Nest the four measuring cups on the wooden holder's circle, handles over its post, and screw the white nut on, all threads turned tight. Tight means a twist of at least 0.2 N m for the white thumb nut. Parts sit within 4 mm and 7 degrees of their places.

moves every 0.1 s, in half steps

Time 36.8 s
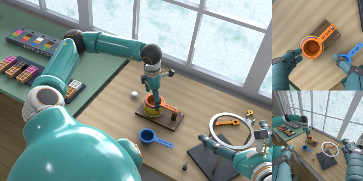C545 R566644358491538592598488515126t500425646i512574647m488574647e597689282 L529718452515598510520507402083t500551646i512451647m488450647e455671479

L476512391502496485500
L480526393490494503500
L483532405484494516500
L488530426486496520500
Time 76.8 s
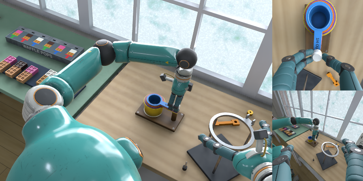C545 R566644358491538592598488515126t500425646i512574647m488574647e596689282 L553723449500600500560500580020t500519645i512481646m488482646e481674469

L502500499502616499500i500509497m500509497
L502500499502616499500t500490496
L502500499500614500500t500489496i500510497m500510497
L502500499500614500500
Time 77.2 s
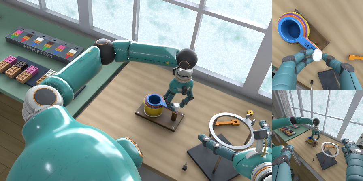C545 R566644358491538592598488515126t500425646i512574647m488574647e596689282 L553723449499600500600501506020t500519645i512482646m488482646e482673469

L501500497501616497500
L501500497501616497500
L501500497500614500500
L501500497500614500500
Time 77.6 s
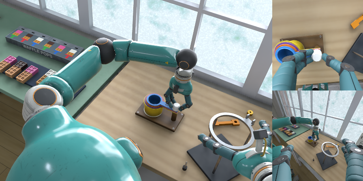C545 R566644358491538592598488515126t500425646i512574647m488574647e596689282 L553723448500600500569500427020t500519645i512482646m488482646e481673469

L499500498502616499500
L499500498502616499500
L499500498500614500500
L499500498500614500500
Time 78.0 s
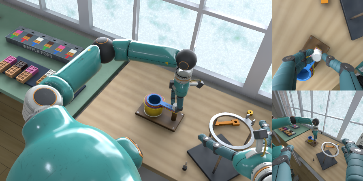C545 R566644358491538592598488515126t500425646i512574647m488574647e596689282 L552723448500600501489501401020t500519645i512482646m488482646e481672469

L499500498500616500500
L497500499500616500500
L497500499500614500500
L498500501500614500500
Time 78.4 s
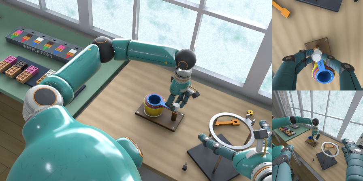C545 R566644358491538592598488515126t500425646i512574647m488574647e596689282 L552723449500600501417500445020t500519645i512482646m488482646e480672469

L498500501500616500500
L498500501500608500500
L500500500500566500500
L499500498500524500500
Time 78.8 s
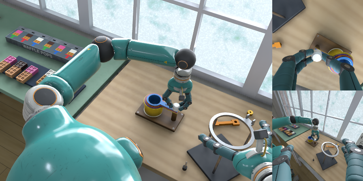C545 R566644358491538592598488515126t500425646i512574647m488574647e596689282 L552723449500600500401500513020t500519645i512482646m488482646e480671470

hold
hold
L499500498500498500500t500492497i500508497m500508497
L499500498500494500500t500497499i500503499m500503499
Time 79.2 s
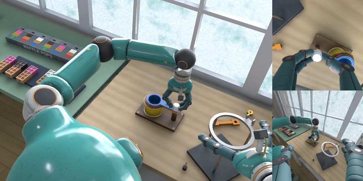C545 R566644358491538592598488515126t500425646i512574647m488574647e596689282 L552723449500600500401500515020t500519645i512482646m488482646e480671470

L499498498500484500500t500501500i500499500m500499500
L499498498498468501500t500502500i500498500m500498500
L499498498498434501500t500503500i500497500m500497500
L499498498500400500500t500504500i500496500m500496500
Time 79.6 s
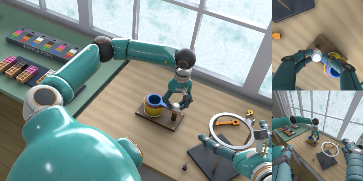C545 R566644358491538592598488515126t500425646i512574647m488574647e596689282 L552723448500600500403500477026t500522645i512479646m488478647e480671470

L500498500500386500500i500496500
L502500499498386501500
L502500499498384501500
L502500499500384500500t500501500m500499500
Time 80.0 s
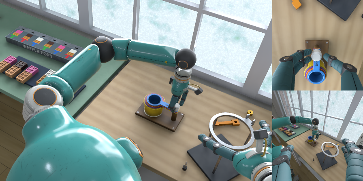C545 R566644358491538592598488515126t500425646i512574647m488574647e596689282 L552723448500600500456500410031t500524645i512476646m488476647e480672469

L502500499500384500500t500501500
L504500500498384501500
L503500501498384501500t500501500
L503500501500386500500
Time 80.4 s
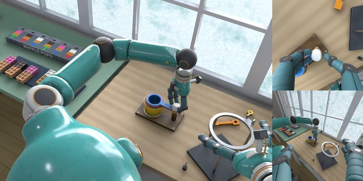C545 R566644358491538592598488515126t500425646i512574647m488574647e596689282 L553723448500600500541500409033t500525645i512476646m488476647e481672469

L501500502500386500500
L501500502498384501500
L501500502498384501500
L501502502500384500500
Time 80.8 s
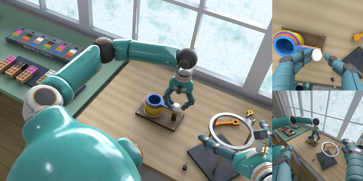C545 R566644358491538592598488515126t500425646i512574647m488574647e596689282 L553723449500600500596500473033t500526645i512476646m488476647e481672469

L499502503500384500500e500510500
L499500503498386501500
L499500503498386501500
L499498503500384500500
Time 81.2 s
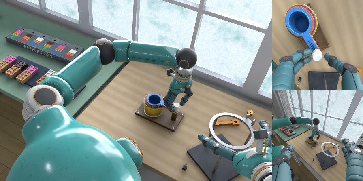C545 R566644358491538592598488515126t500425646i512574647m488574647e596689282 L553723449500600500583500556033t500526645i512476646m488476647e481674469

L498500501500384500500
L497500502498384501500
L497500502498384501500
L498500501500384500500
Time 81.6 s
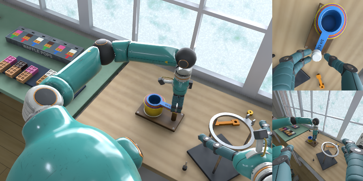C545 R566644358491538592598488515126t500425646i512574647m488574647e596689282 L552723450500600500509500600033t500526645i512476646m488476647e481674469

L497500499500386500500
L497500499498386501500
L497500499498384501500
L499500498498392501500e502512499
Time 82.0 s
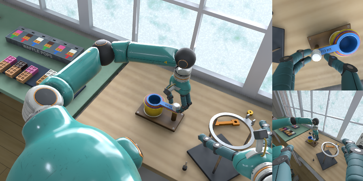C545 R566644358491538592598488515126t500425646i512574647m488574647e596689282 L552723449500600500430500571033t500526645i512476646m488476647e480675469

L499500498500434500500
L500500500500476500500
L500500500
hold
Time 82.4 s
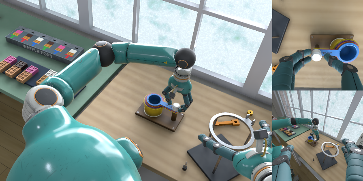C545 R566644358491538592598488515126t500425646i512574647m488574647e596689282 L552723449500600500417500556033t500526645i512476646m488476647e481676469

hold
hold
L500500500500502500500t500493500i500508500m500509500
L500500500500508500500t500489500i500512500m500512500
L500500500500520500500t500489500
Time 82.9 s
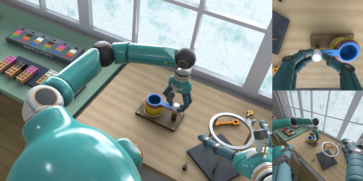C545 R566644358491538592598488515126t500425646i512574647m488574647e596689282 L552723449500600500420500560022t500520645i512481647m488481648e481676469

L500500500500538500500t500501500i500499500m500500499
L499502503500570500500t500497497i500502497m500503497
L501502502502598499500t500491495i500506496m500507496
L501500502502612499500t500489495i500509496m500509496
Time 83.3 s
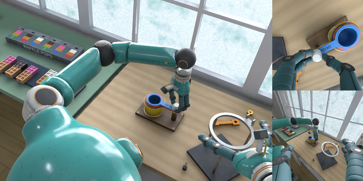C545 R566644358491538592598488515126t500425646i512574647m488574647e596689282 L552723449500600500467500594021t500519644i512481646m488481646e481676469

L503498501502614499500t500489496i500510497m500511497
L503498501502614499500t500491497i500508498m500509497
L503498501502616499500i500508498
L503498501500616500500t500490497i500508498
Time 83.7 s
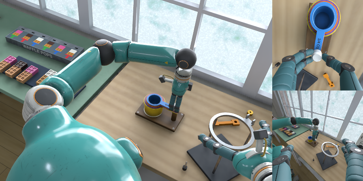C545 R566644358491538592598488515126t500425646i512574647m488574647e596689282 L553723449500600500551500586020t500519644i512482646m488482646e481675469

L502498499500614500500m500509497
L502498499502614499500t500489496i500510497m500510497
L502498499502616499500
L501500497502616499500
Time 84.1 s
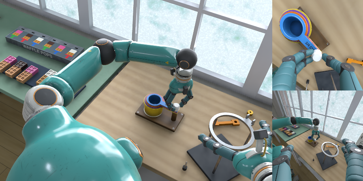C545 R566644358491538592598488515126t500425646i512574647m488574647e596689282 L553723449500600500599500516020t500519645i512482646m488482646e481674469

L501500497502614499500
L501498497500614500500
L501498497500616500500
L501500497502616499500
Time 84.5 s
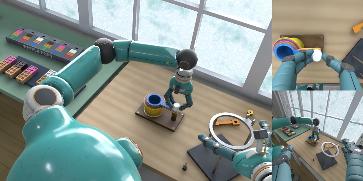C545 R566644358491538592598488515126t500425646i512574647m488574647e596689282 L553723449500600500576500435020t500519645i512482646m488482646e481673469

L499500498502614499500
L499498498500614500500
L499500498500616500500
L497500499500616500500
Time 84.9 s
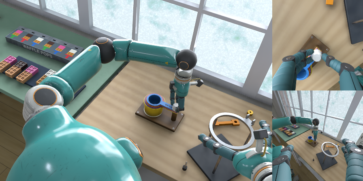C545 R566644358491538592598488515126t500425646i512574647m488574647e596689282 L552723448500600500499500400020t500519645i512482646m488482646e481672469

L497498499500614500500
L497500499500614500500
L497500499500616500500
L497500499500616500500
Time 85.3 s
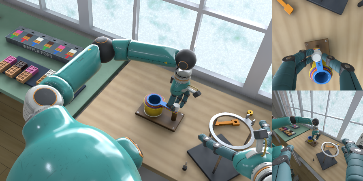C545 R566644358491538592598488515126t500425646i512574647m488574647e596689282 L552723448500600500423500436020t500519645i512482646m488482646e481672469

L498498501500614500500
L498498501500614500500
L498500501502608499500
L498500501502568499500
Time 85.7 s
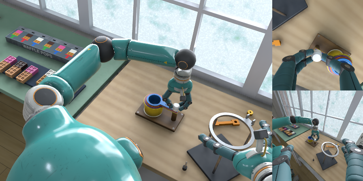C545 R566644358491538592598488515126t500425646i512574647m488574647e596689282 L552723449500600500401500511020t500519645i512482646m488482646e480672470

L498498501500524500500
hold
hold
L500498500500498500500t500492497i500507498m500507498
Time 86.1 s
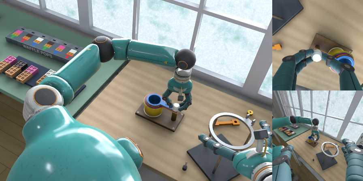C545 R567644358491538592598488515126t500425646i512574647m488574647e596689282 L552723449500600500401500515020t500519645i512482646m488482646e480672470

L500498500500494500500t500497499i500502499m500503499
L499498498500484500500t500501500i500499500m500499500
L499498498500470500500t500502500i500498500m500498500
L499496498500438500500t500503500i500497500m500497500
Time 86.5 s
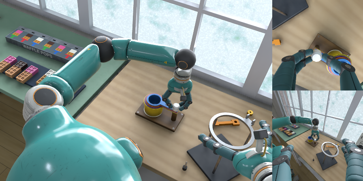C545 R566644358491538592598488515126t500425646i512574647m488574647e596689282 L552723449500600500400500497024t500520645i512480646m488479647e480672470

L499496498500406500500t500504500i500496500m500497500
L501498497498394501500t500503500
L502500499498392501500
L502502499500392500500t500501500m500498500
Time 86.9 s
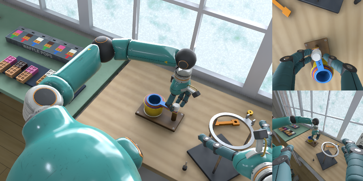C545 R566644358491538592598488515126t500425646i512574647m488574647e596689282 L552723448500600500433500426030t500524645i512476646m488477647e480671469

L502500499500392500500t500502501i500499500
L502500499500392500500
L503500501500392500500
L503500501498390501500t500501500
